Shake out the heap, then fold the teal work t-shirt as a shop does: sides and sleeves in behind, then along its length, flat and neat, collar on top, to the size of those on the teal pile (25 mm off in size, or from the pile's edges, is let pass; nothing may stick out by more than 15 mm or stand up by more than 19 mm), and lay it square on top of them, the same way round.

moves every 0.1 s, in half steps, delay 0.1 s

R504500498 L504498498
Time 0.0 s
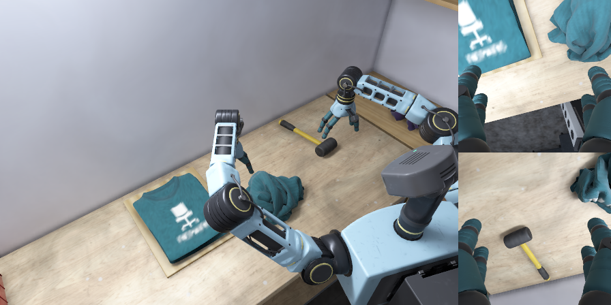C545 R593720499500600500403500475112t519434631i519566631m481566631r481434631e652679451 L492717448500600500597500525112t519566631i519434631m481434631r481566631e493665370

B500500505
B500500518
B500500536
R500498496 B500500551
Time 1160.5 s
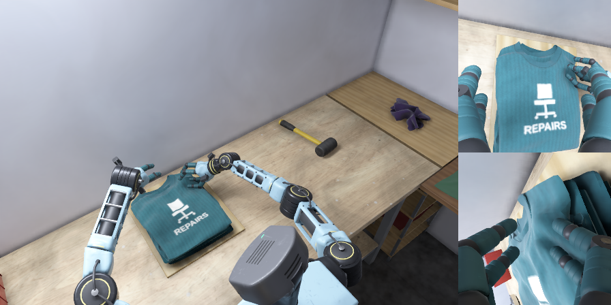C545 R444768486417555512554584492037t519474631i519527631m481527631r481474631e545735426 L414722442488578561578469555112t519566631i519434631m481434631r481566631e416696334

R502478495
R500468496i500502500
R500460496i500501500m500499500
R500458496i500498500m500499500
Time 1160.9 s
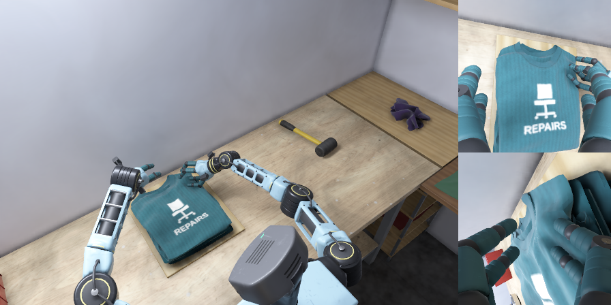C545 R444765486417555512554584492039t519474631i519529632m481528631r481474631e546734426 L414722442488578561578469555112t519566631i519434631m481434631r481566631e416696334

R501466493501500502500
R499478489
R494488483
R488494475
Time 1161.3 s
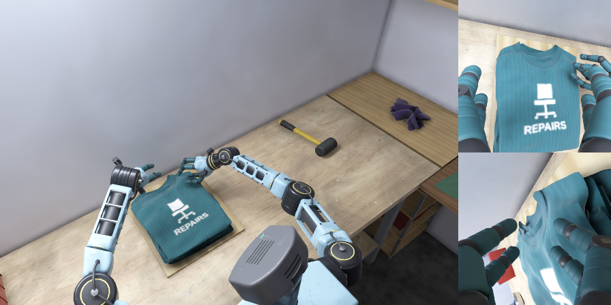C545 R444760485417554512554584492038t519474631i519528632m481527631r481474631e547732427 L414722442488578561578469555112t519566631i519434631m481434631r481566631e416696334

R486498474
R488500475
R492506482
R498512490
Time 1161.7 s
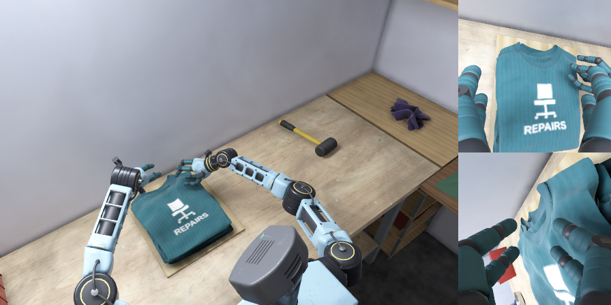C545 R441759481417554512554584492038t519474631i519527632m481527631r481474631e548732427 L414722442488578561578469555112t519566631i519434631m481434631r481566631e416696334

R499522494
R503530497
R503534497
R503532497
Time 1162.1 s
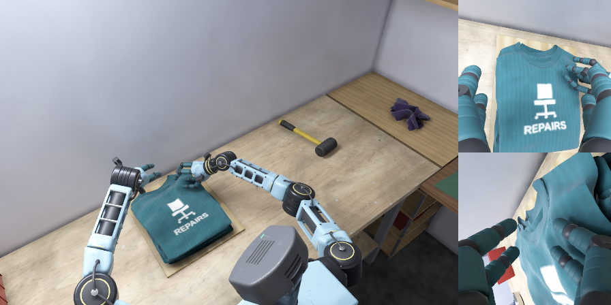C545 R441763481417554512553584492038t519474631i519527632m481527631r481474631e548734427 L414722442488578561578469555112t519566631i519434631m481434631r481566631e416696334

R503524497
R503516497
hold
Ri500500499
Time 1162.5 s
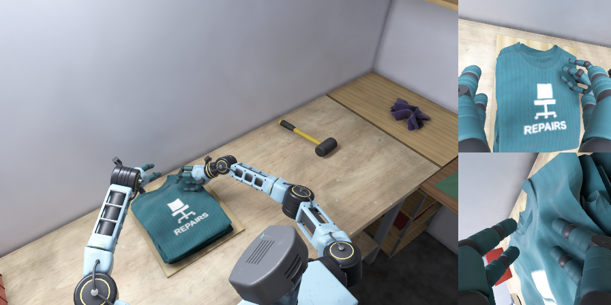C545 R441767481417554512553584492037t519474631i519527631m481526631r481474631e547736426 L414722442488578561578469555112t519566631i519434631m481434631r481566631e416695334

hold
R501500497m500501500
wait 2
Ri500502501m500502500
hold
Ri500502501
Rm500502500
hold
Rm500503500
Ri500502500
R503498497m500503501
R503494497
R503490497
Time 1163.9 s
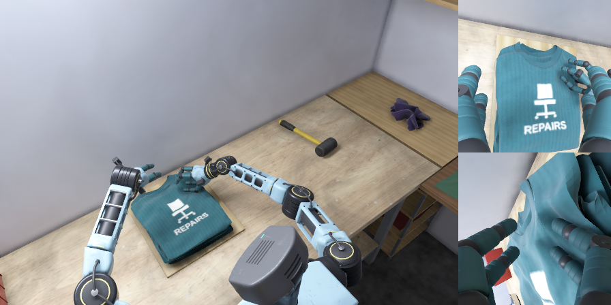C545 R441768481417554512554584492037t519474631i519526631m481527631r481474631e547736426 L414722442488578561578469555112t519566631i519434631m481434631r481566631e416696334

R502486499
R502480499
R501474497i500500501m500501500
R503470497i500499500m500499500
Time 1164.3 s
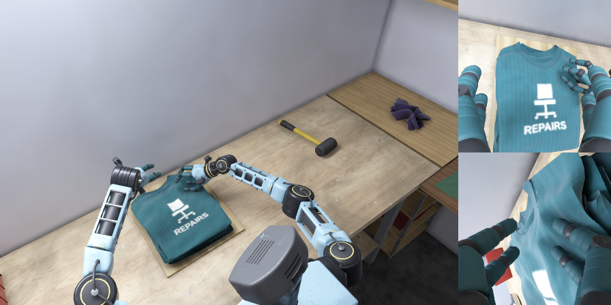C545 R441766481417554512554584492038t519474631i519527631m481528631r481474631e547735426 L414722442488578561578469555112t519566631i519434631m481434631r481566631e416696334

R503468497
R504466498
R504466498503498497500t500498500i500501500m500500499r500499500
R504466498510496493500
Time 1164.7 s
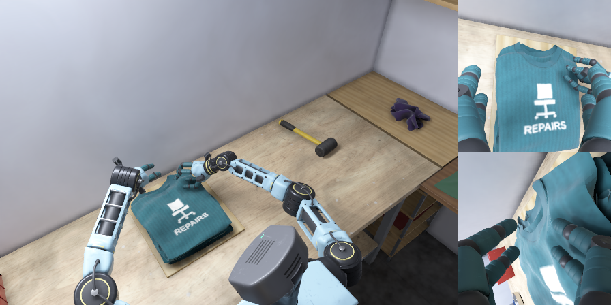C545 R441761481417554512554584492037t519474631i519527631m481528631r481474631e548733427 L414722442488578561578469555112t519566631i519434631m481434631r481566631e416696334

R509466500517494490500t500496500i500503500m500503500r500496500
R520464504525492487500i500503500
R530466508529490482500t500496500i500505500m500504500r500495500
R542464514533490481500
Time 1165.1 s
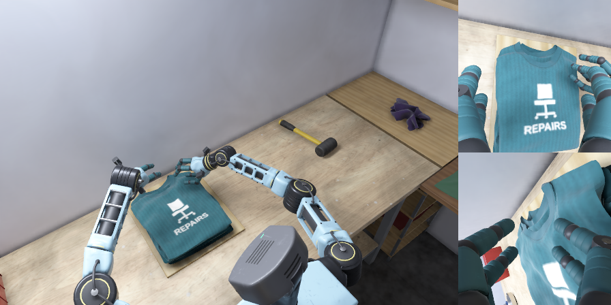C545 R442756481419557514558581500042t519470631i519529631m481529631r481471631e549730428 L414722442488578561578469555112t519566631i519434631m481434631r481566631e416696334

R547466516533490481500t500496500i500505500m500505500r500495500
R551466516533490481500
R551466514533490481500t500495500i500505500m500505500r500495500
R550466512533490481500t500497500
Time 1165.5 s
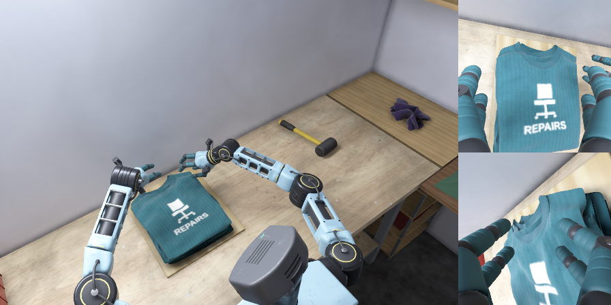C545 R449750484425563521566573518051t519466631i519534631m481533631r481466631e554725429 L414722442488578561578469555112t519566631i519434631m481434631r481566631e416696334

R546466510533490481500t500495500i500505500m500505500r500495500
R542466505533490481500t500497500
R530464499529492482500t500494500i500506500m500506500r500494500
R521466493523492483500t500496500
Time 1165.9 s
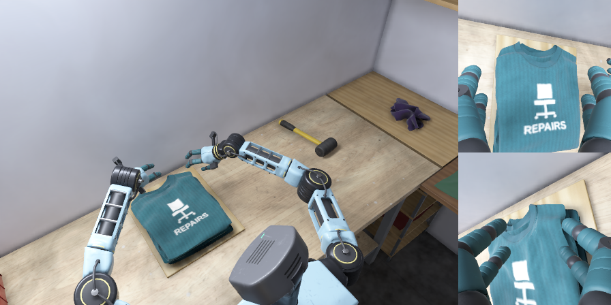C545 R457745486431566530572560535061t519461631i519538631m481538631r481462631e560721431 L414722442488578561578469555112t519566631i519434631m481434631r481566631e416696334

R512464488516494486500t500493500i500507500m500507500r500493500
R508464483508494488500
R504464480504496489500t500493500i500508500m500508500r500492500
R500464476502496490500
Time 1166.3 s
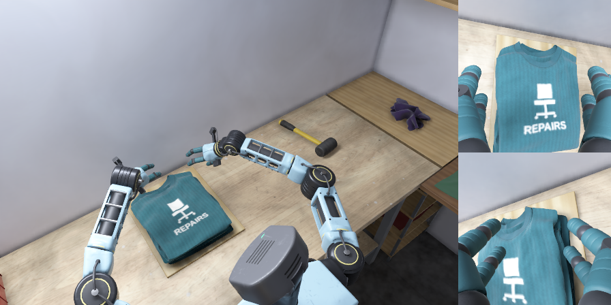C545 R460740485436568535575549544074t519455631i519544631m481544631r481456631e562717431 L414722442488578561578469555112t519566631i519434631m481434631r481566631e416696334

R496464473502496490500t500493500i500508500m500508500r500492500
R496462471502496490500
R492462468502496490500t500493500i500508500m500508500r500492500
R489462466502496490500t500495500
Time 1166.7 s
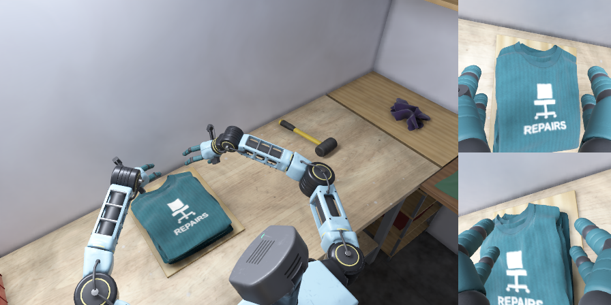C545 R460734482439572534577544546089t519448631i519552631m481552631r481448631e560713430 L414722442488578561578469555112t519566631i519434631m481434631r481566631e416696334

R485462463502494490500t500493500i500508500m500508500r500492500
R482462460502496490500t500495500i500505500r500495500
R479464459501496493500t500494500i500506500m500506500r500494500
R480466461501496493500
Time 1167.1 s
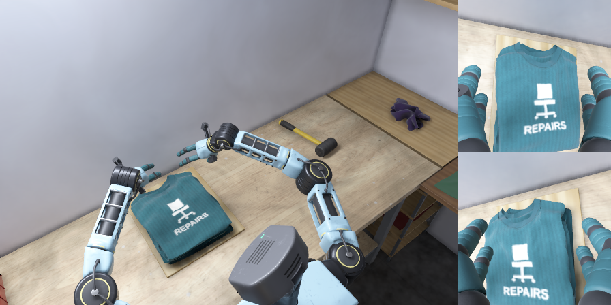C545 R457728476442575533578539549104t519440631i519560631m481560631r481440631e557709429 L414722442488578561578469555112t519566631i519434631m481434631r481566631e416696334

R482472464501496493500t500496500i500504500m500504500r500496500
R484476470
R487482475500498496500t500498500i500502500r500498500
R492488482
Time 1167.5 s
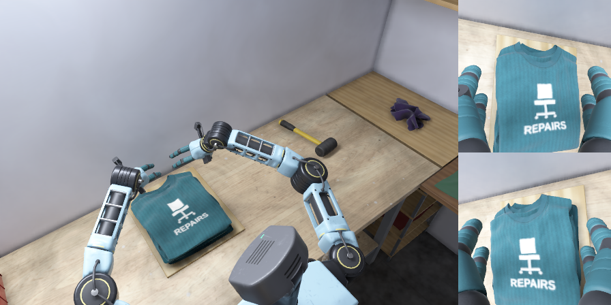C545 R454723470445577533579535551112t519435631i519565631m481565631r481435631e553706428 L414722442488578561578469555112t519566631i519434631m481434631r481566631e416696334

R495492489
hold
R501496497
hold
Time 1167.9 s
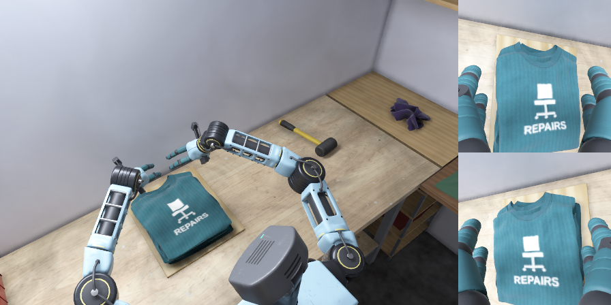C545 R452722468445577532579534551112t519434631i519566631m481566631r481434631e551705427 L414722442488578561578469555112t519566631i519434631m481434631r481566631e416696334

hold
R508498494 L502498490
R517498488 L504498480
R533498481502500499500 L507498462
R548498471 L510498445498502501500
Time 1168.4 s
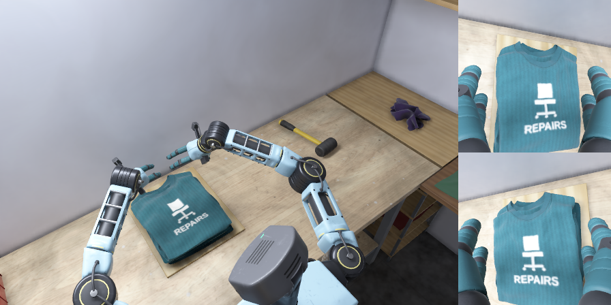C545 R453721468445577532579534551112t519434631i519566631m481566631r481434631e552705428 L414722441488578561578469555112t519566631i519434631m481434631r481566631e415695333

R558498464 L512498431
R564498462 L514500425
R566500461 L513500423
R568500460 L513500423
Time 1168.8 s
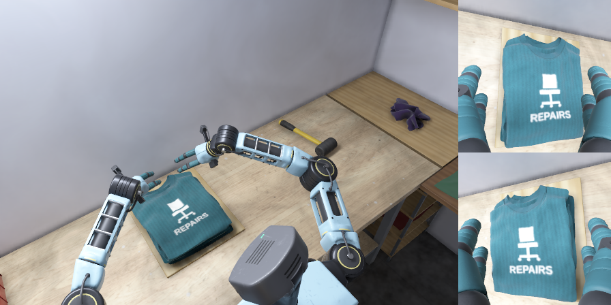C545 R462721463445577533579534551112t519434631i519566631m481566631r481434631e562705429 L416721431488578561578470554112t519566631i519434631m481434631r481566631e410695324

R568500460 L511500424
R568498460 L513500423
R566498461e563500493 L513500423
R566498461500500500500 L513498423
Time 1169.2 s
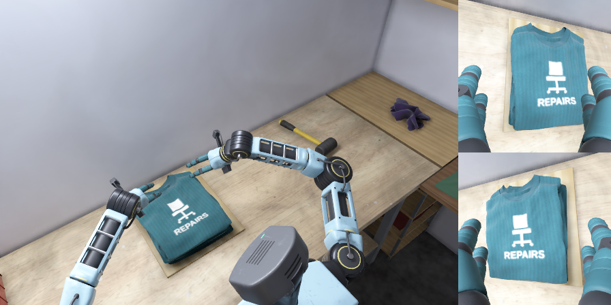C545 R472721456445577533579534551112t519434631i519566631m481566631r481434631e573707429 L417722419488578561578470554112t519566631i519434631m481434631r481566631e406696313

R567500458 L513498423
R568500460 L513500423
R566500461 L514500425e494508439
R560500464 L512500431e496508443
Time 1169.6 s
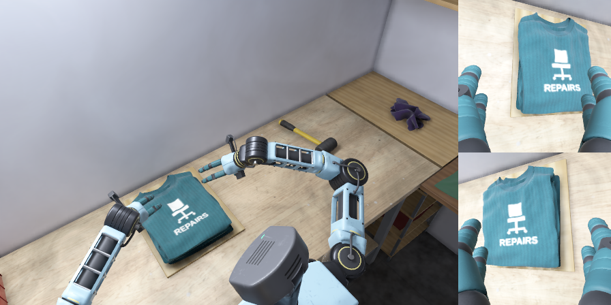C545 R483721450445576534579534551112t519434631i519566631m481566631r481434631e585707427 L419722407488578561579470554112t519566631i519434631m481434631r481566631e403698302

R548500471 L509500443e499506454
R535498480 L506500460
R518498487 L503500477
R508500494
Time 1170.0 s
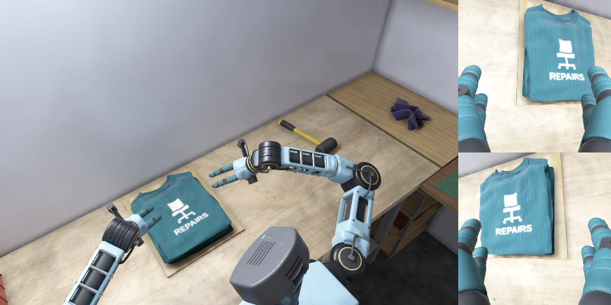C545 R492721445445577533579534551112t519434631i519566631m481566631r481434631e592708425 L421722397488578561579470554112t519566631i519434631m481434631r481566631e403699294

hold
hold
hold
hold
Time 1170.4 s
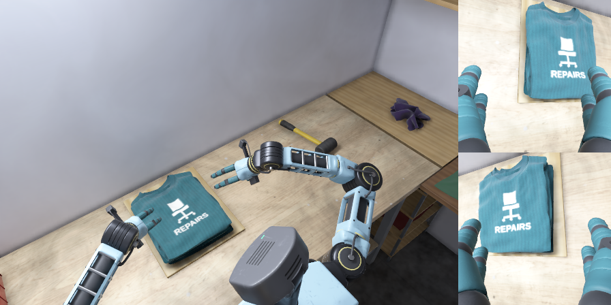C545 R492721444445577533579534551112t519434631i519566631m481566631r481434631e593709424 L421722396489579560578470554112t519566631i519434631m481434631r481566631e403699293

hold
hold
hold
hold
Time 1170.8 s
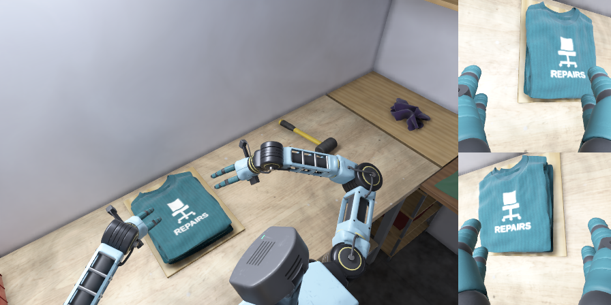C545 R493721444445577533579534551112t519434631i519566631m481566631r481434631e593709424 L421722396489579560578470554112t519566631i519434631m481434631r481566631e403699293

hold
hold
hold
hold
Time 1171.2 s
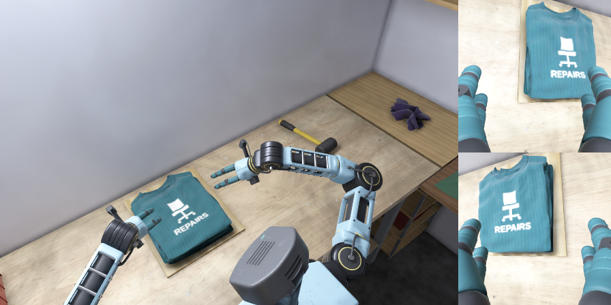C545 R493721444445577533579534551112t519434631i519566631m481566631r481434631e593709424 L421722396489579560578470554112t519566631i519434631m481434631r481566631e403699293

done
